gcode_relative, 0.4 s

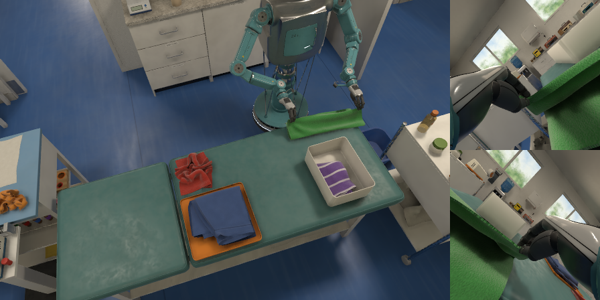R 527 -190 779, 61 -1 -79, 79 0 61, 0, tips 12 45 122, 22 52 124, 3 55 125. L 571 213 780, 62 -1 -79, -79 0 -62, 1, tips 7 -43 122, 17 -58 125, 3 -59 125. Base. Camera 1540 -811 2253, -54 10 -84, 29 96 -7

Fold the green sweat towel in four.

T1 G91 G1 X-34.4 Y1.0 Z-27.5 A0.3 B-8.3 C0.1 S0.0
T2 G91 G1 X-33.5 Y0.3 Z-28.7 A0.3 B-8.0 C-0.3 S0.0
